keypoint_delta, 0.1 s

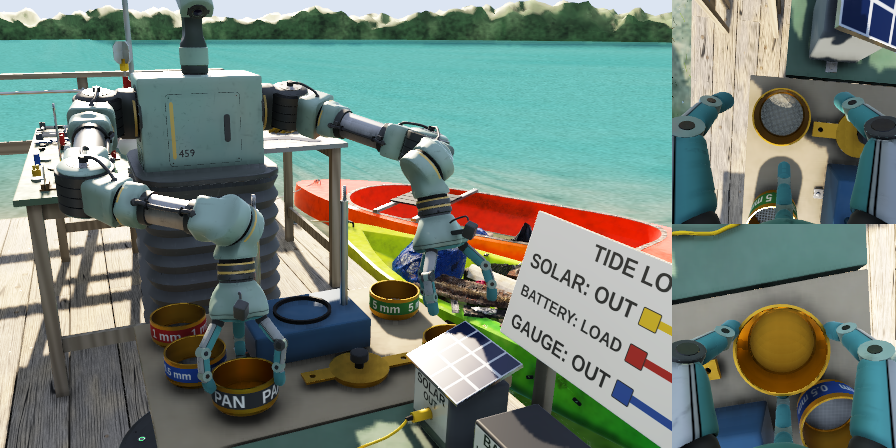R -145 526 850, 6 95 -30, -95 15 28, 100, tips 0 -61 147, 49 28 147, -49 27 147. L 200 459 985, 17 93 -34, -56 -19 -81, 122, tips 0 70 147, 60 -35 147, -60 -34 147. Base. Camera 579, 0 31 95, 100 0 0

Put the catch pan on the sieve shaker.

R502440505486501503514497494t500511500i484490499m515492499 L500500500498498497503500504t500500500i500500501m500499500 B500500500
